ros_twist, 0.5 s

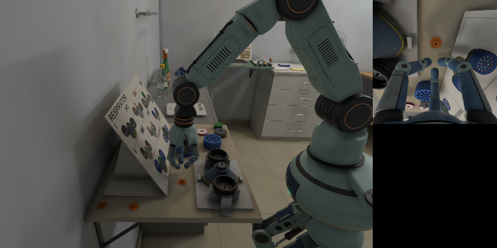R 448 141 50, 1 0 -100, 99 -15 1, 16, tips 0 -16 146, 14 8 146, -14 8 146. Base. Camera 322 717 499, 18 -87 -46, -98 -21 3

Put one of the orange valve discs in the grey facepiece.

twist: {linear: {x: -0.016, y: 0.044, z: 0.003}, angular: {x: 0.01, y: 0.01, z: -0.60}}
gripper: {position: 0.016}
thumb: {thumb_x: 0.000, thumb_y: 0.000, thumb_z: 0.000}
index: {index_x: 0.000, index_y: 0.000, index_z: 0.000}
middle: {middle_x: 0.000, middle_y: 0.000, middle_z: 0.000}
cmd_vel: {linear: {x: 0.000, y: 0.000}, angular: {z: 0.000}}
